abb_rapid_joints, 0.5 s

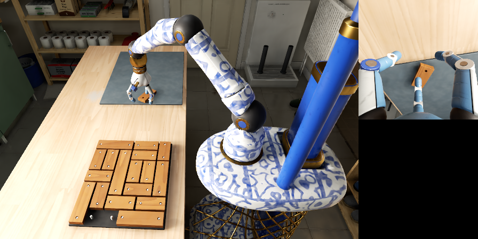R joints 33 40 -8 86 6 54 -2, 472 -327 66, 0 0 -100, 75 -66 -1, 80, tips 0 -48 147, 41 24 146, -41 24 147. Torso joints 565. Base. Camera 273 640 822, 2 -73 -68, -100 -2 -1
MoveAbsJ [33.1,40.4,-8.0,86.1,6.5,54.3,-1.8], vmax, fine, tool0;
g_MoveTo 79.5;
Set_thumb [0.0,-48.1,146.8];
Set_index [41.3,23.7,146.2];
Set_middle [-41.3,23.7,146.9];
Set_torso [565.4];
Set_base [0.0,0.0,0.0];

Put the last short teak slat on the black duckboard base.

MoveAbsJ [40.9,50.8,-6.0,68.1,4.9,61.2,-15.5], vmax, fine, tool0;
g_MoveTo 79.7;
Set_thumb [0.0,-48.3,146.0];
Set_index [41.3,24.0,146.2];
Set_middle [-41.2,23.7,147.0];
Set_base [0.1,0.1,0.0];
